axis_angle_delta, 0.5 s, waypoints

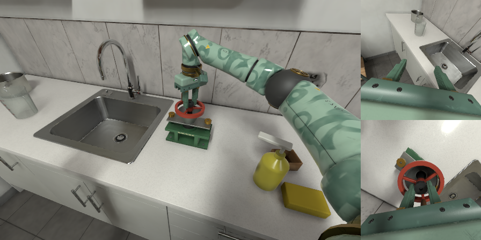R 587 -317 1070, 0 0 -100, -12 99 0, 30. L 545 287 1170, 86 7 -50, 9 -100 1, 72. Base. Head -28 38. Camera 138 -40 1399, 70 -36 -62, -46 -89 0

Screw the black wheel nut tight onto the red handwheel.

right position: 0.0 0.0 0.0; rotation: -0.02 0.00 1.00 20.1; gripper: 4.5
left position: 0.0 0.0 0.0
base: 0.0 0.0 0.0
